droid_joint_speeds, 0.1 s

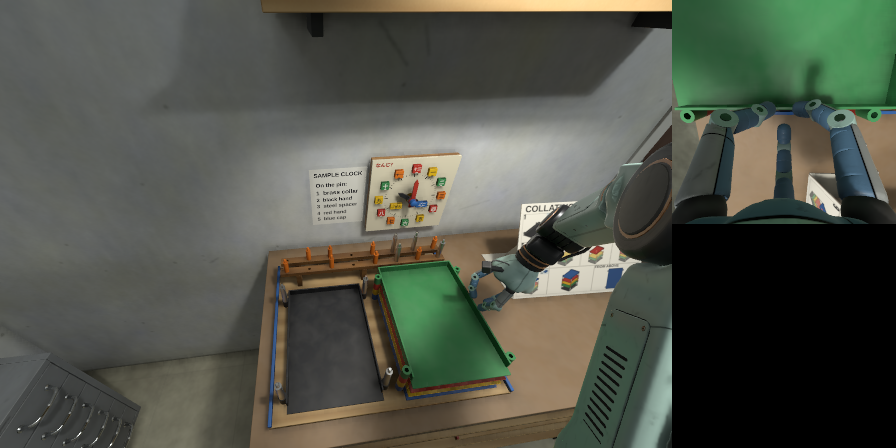R joints 38 26 102 25 60 -23, 376 -220 138, 1 33 -94, 86 -48 -16, 24, tips 0 -20 147, 18 10 147, -17 10 147. Torso joints 253. Base. Head -8 40. Camera 58 199 710, 75 -10 -65, -13 -99 0

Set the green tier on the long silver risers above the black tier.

[-0.16, 0.12, -0.02, -0.01, -0.14, 0.14, 0.83, 0.000, 0.000, 0.000, 0.000, 0.000, 0.000, 0.000, 0.000, 0.000, 0.000, 0.000, 0.000, 0.00, 0.00, 0.00]
